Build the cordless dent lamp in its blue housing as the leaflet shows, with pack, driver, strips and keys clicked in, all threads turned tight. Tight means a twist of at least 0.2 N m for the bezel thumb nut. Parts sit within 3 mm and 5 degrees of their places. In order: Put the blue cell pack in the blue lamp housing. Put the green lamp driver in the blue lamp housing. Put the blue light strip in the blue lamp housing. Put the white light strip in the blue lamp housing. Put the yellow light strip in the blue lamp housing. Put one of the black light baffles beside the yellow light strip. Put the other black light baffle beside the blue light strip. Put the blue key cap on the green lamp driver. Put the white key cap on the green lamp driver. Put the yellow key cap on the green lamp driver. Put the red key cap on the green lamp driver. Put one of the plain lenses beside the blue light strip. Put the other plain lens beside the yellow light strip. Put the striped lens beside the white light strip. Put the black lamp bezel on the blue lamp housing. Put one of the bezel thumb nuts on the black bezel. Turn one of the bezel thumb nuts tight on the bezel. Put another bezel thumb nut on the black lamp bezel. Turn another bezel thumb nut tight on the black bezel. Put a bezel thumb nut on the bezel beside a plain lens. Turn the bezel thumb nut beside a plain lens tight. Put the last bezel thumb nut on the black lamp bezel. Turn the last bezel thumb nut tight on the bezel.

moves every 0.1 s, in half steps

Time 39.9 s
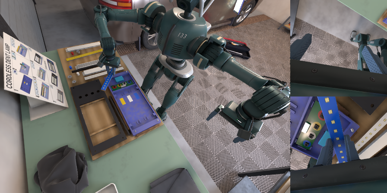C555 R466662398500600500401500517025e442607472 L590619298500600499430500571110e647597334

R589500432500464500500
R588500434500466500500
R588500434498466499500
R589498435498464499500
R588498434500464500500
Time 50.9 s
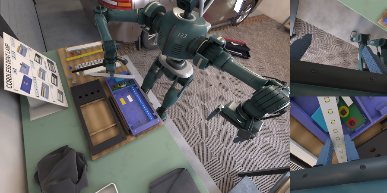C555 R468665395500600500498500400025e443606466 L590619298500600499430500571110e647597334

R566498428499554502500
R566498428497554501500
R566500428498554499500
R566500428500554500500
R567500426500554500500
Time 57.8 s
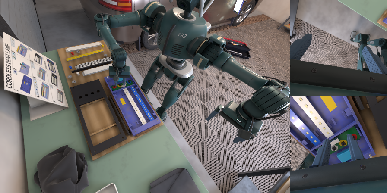C555 R478663382500600499401500487036e447608448 L590619298500600499430500571110e647597334

R422502581502532501500
R422500581500532500500
R422500581500534500500
R422502581503534499500
R423500579503532499500
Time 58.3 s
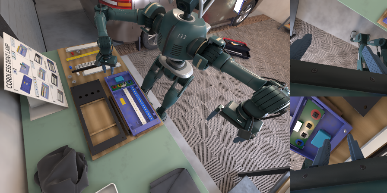C555 R457663404500600500402500518036e442607476 L590619298500600499430500571110e646598334

R422500581500532500500
R422500581500534500500e510494591
R422500581502534501500e513488581
R420500580502532501500
R422500581500532500500
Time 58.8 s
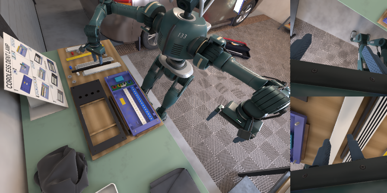C555 R436663427500600500412500547036e445605499 L590619298500600499430500571110e647597334

R422500581500534500500
R423500579502534501500
R422500581502532501500
R422500581500532500500
R423502579500532500500
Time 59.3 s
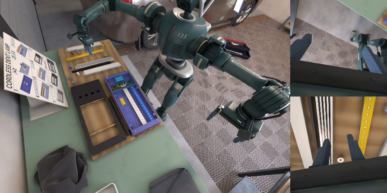C555 R417663447500600500428500570036e451605514 L590619298500600499430500571110e647597334

R426504574502532501500
R443524559502524501500
R461542540500516500500
R481548519499508502500
R494540506
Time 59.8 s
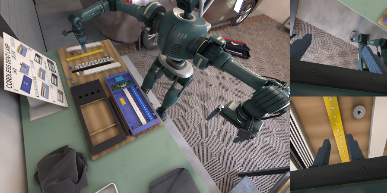C555 R404672460500600500444500583036e453607517 L590619298500600499430500571110e647597334

R500524500502500501500
hold
hold
R500500500
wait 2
R500508500
R500516500
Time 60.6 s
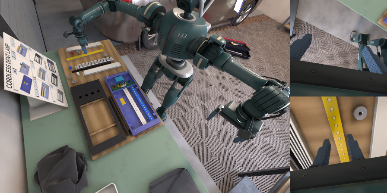C555 R404674460500600500444500583036e453607516 L590619298500600499430500571110e647597334

R500524500
R500528500
R500526500
R500520500
R500514500
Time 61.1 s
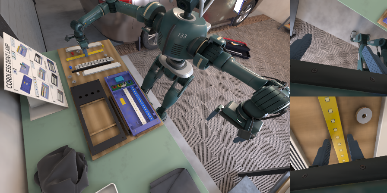C555 R404681461500600501444500583036e452609515 L590619298500600499430500571110e647597334

hold
R500502500
R500500500500500500464
hold
hold
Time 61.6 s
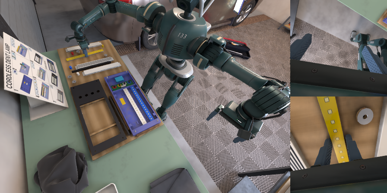C555 R404681461500600500443500583031e452609515 L590619298500600499430500571110e647597334

hold
hold
hold
R501484498
R501468498
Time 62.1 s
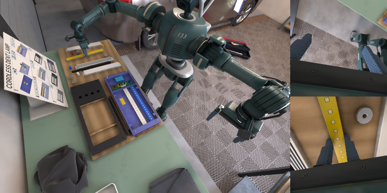C555 R404679460500600500443500582025e452609515 L590619298500600499430500571110e647597334

R500450500
R502438501
R507434493500498500500e500480507
R517438480500492500500
R533458457500484500500
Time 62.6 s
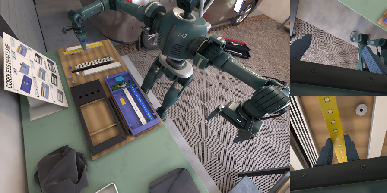C555 R407664457500600500440500580025e453605517 L590619298500600499430500571110e647597334

R552480435500476500500
R562494423500470500500
R567498417501468498500
R569500415501468498500
R569500415498468499500
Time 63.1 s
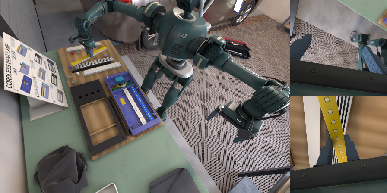C555 R424662436500600501420499560025e448605508 L590619298500600499430500571110e647597334

R567500417498468499500
R567500417500468500500e479496438
R567500417500468500500
R567498417500468500500
R567498417500468500500
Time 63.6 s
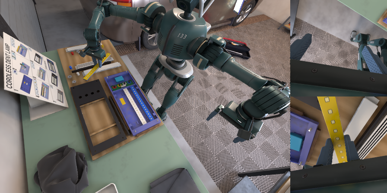C555 R442662413500600501406500534025e443606490 L590619298500600499430500571110e647597334

R567500417498468499500
R569500415498468499500
R567500417500468500500
R567498417500468500500
R567498417498468499500
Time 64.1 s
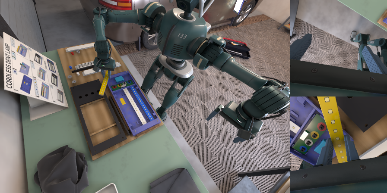C555 R460662390500600501400500504025e443607466 L590619298500600499430500571110e647597334

R569498415498468499500
R567500417500468500500
R567500417499468502500e536492407
R567500417497468501500
R567498417498468499500
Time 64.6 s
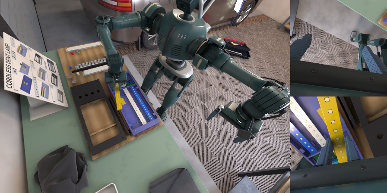C555 R478663367500600500404500474025e451606440 L590619297500600499430500571110e646598334

R566498419500468500500
R565504420500468500500
R558510428497472501500
R540530450497480501500
R522548471500490500500
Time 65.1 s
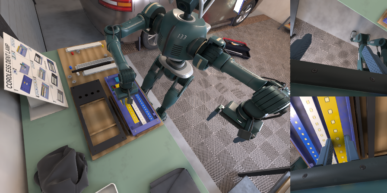C555 R492665350500600500412500452025e466608420 L590619297500600499430500571110e646598334

R507550488500496500500
R501538498
R499522502
R499508502
R500502500
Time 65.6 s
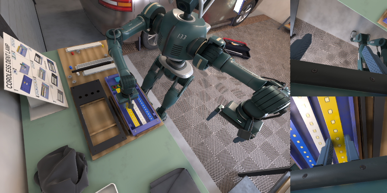C555 R493674348500600500413500450025e468612419 L590619298500600499430500571110e646598334

hold
hold
hold
R501500498498500496500
R502504497497500493500
R501508498498500492500
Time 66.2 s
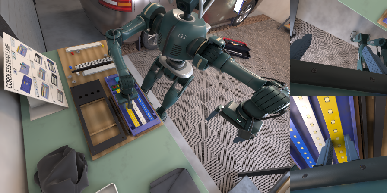C555 R493675348503600499413502450025e468613420 L590619298500600499430500571110e646598334

R500510500500500493500
R498506503502500492500
R497504505504500493500
R498506503508500495500
R502508501509500496500
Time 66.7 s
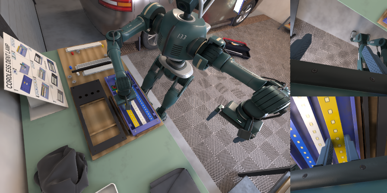C555 R493677349509600502413508451025e468615420 L590619298500600499430500571110e646598334

R501512498508500495500
R501514498506500494500
R500510500
R499504497501498498500
R497502498
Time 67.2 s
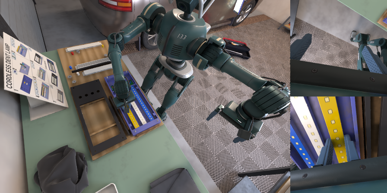C555 R492679348512599507414514450025e471617418 L590619298500600499430500571110e646598334

R497500498499500502500
R497502498494500510500
R498504499490500517500
R500510500491500515500
R502516501496500510500
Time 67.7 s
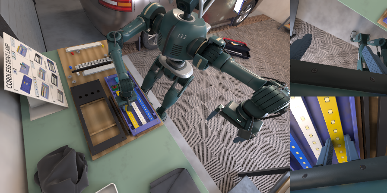C555 R492680348502600500413502451025e469616419 L590619298500600499430500571110e646598334

R502522501
R500526500
R500528500
R500526500
R500514500
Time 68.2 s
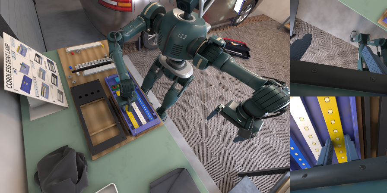C555 R492681348500600500413500451025e469616419 L590619298500600499430500571110e647598334

R500502500
R500496500
R500494500
R500492500
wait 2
R500494500500500500511
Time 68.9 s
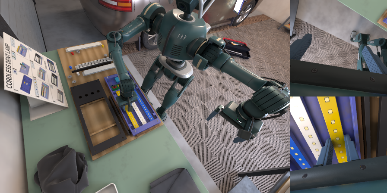C555 R492681348500600500413500451025e469615419 L590619297500600499430500571110e646598333

hold
hold
hold
hold
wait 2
R500488500
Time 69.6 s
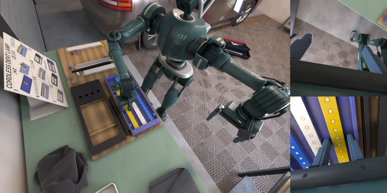C555 R492680348500600500413500451036e469615419 L590619298500600499430500571110e646598334

R500472500
R498454496
R493448493500500500491
R477458476500498500500
R460476461500498500485
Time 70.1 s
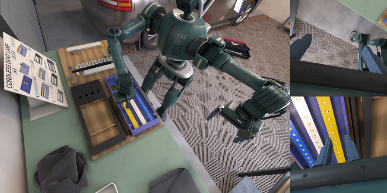C555 R489669345500600500413500450023e469610418 L590619298500600499430500571110e646598334

R457498455500498500500
R461514460
R475524475
R490528489
R498520496
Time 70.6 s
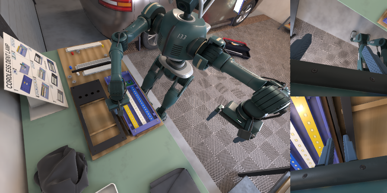C555 R482673338500600500414500449021e477611412 L590619298500600499430500571110e646598334

R498508499
hold
R500502500
hold
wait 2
R500504500500500500492
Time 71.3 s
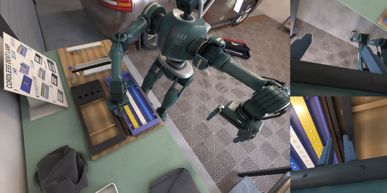C555 R482674338500600500414500449021e477612412 L590619298500600499430500571110e646598334

R500508500
R500514500
R500516500
R500516500
R500514500
